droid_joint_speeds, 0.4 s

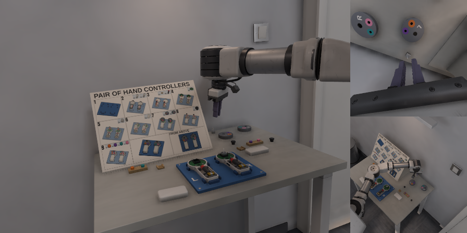R joints -35 92 94 70 95 81 106, 906 10 101, 17 6 -98, -60 80 -5, 16. Torso joints 598. Base. Camera -54 492 361, 93 -28 -23, -31 -95 -9

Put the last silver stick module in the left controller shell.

[0.12, -0.14, 0.12, -0.25, 0.10, -0.19, 0.62, 0.86, 0.000, 0.000, 0.000, 0.000]
